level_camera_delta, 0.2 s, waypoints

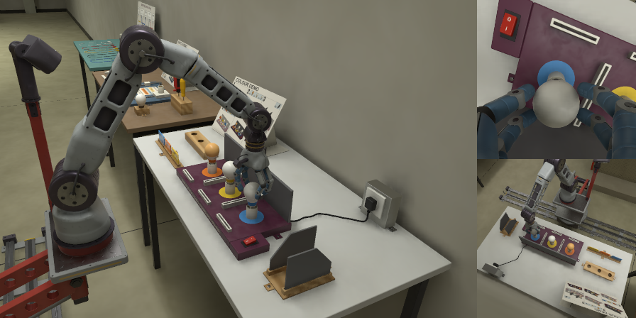R 62 669 1089, 0 100 0, -75 0 67, 51, tips 18 -34 146, 18 34 147, -18 34 147, -18 -34 146. Camera 807, 1 46 89, 100 -2 0

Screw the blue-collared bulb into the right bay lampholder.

R500502500500502500491t500504500i500495500m500495500r500505500
